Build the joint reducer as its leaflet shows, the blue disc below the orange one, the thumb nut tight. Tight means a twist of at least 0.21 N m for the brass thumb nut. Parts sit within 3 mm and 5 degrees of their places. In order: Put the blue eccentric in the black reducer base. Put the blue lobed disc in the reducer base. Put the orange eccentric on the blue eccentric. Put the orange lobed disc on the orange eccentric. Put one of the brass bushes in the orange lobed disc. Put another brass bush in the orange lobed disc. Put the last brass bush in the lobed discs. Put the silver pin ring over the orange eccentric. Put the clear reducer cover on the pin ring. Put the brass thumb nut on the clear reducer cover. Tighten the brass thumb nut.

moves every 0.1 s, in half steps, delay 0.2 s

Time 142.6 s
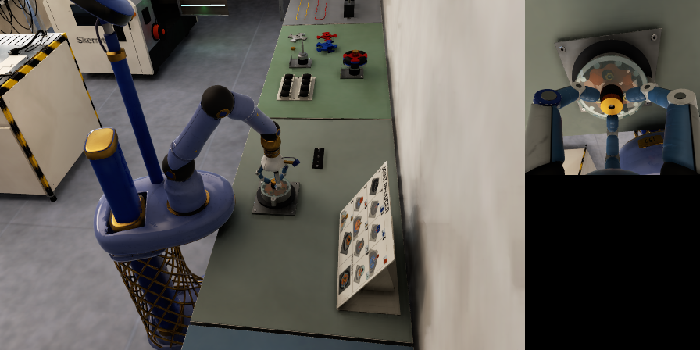C541 R482794578500600500429500430041t500472633i525515632m476514632e448671534

R500500500500504500500t500503500i498499500m502499500e501504491
R499500498500506500500t500509500i493496500m507496500e502506487
R499500498500506500500t500505500i495497500m505497500e502506487
R499500498500506500500t500502498i497498498m503498498e503504490
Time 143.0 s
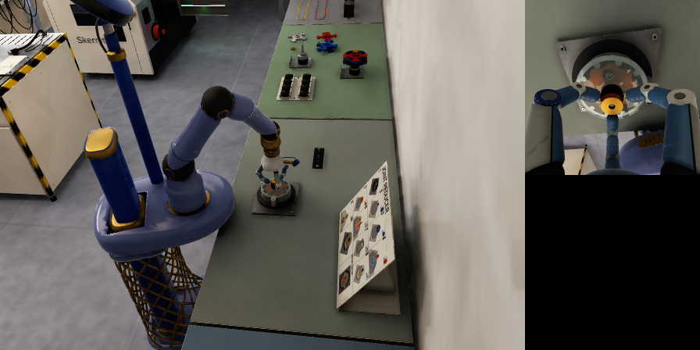C541 R482794578500600500428500431039t500474633i524514632m476514632e449672533

R500500500500510500500t500503497i495497497m505497496e501500496
R500500500500516500500t500506495i492495494m508495494
R500498500500536500500t500504498i496498498m504497498
R500498500500560500500t500504499i497498499m504498499
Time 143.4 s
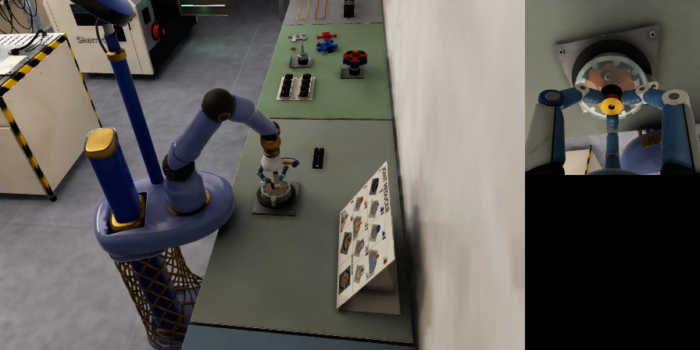C541 R482794578500600500422500437026t500478631i518510630m482510630e449673532

R499498498500588500500t500504499i496498499m504497499
R500498500500608500500t500505498i495497498m506496497e481480544
R500498500500618500500t500506497i494497497m507495496
R500498500500620500500t500507496i494496496m508494495
